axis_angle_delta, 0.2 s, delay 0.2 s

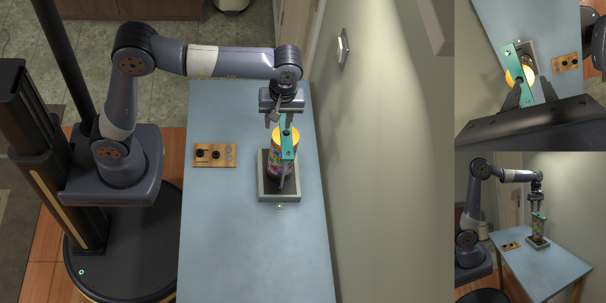R 521 -12 293, 0 0 -100, -100 -1 0, 41. Base. Camera 390 -737 1284, 0 54 -84, 100 1 1

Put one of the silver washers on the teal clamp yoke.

position: -6.3 2.2 -4.5; rotation: -0.03 -0.03 -1.00 2.1
base: 0.0 0.0 0.0
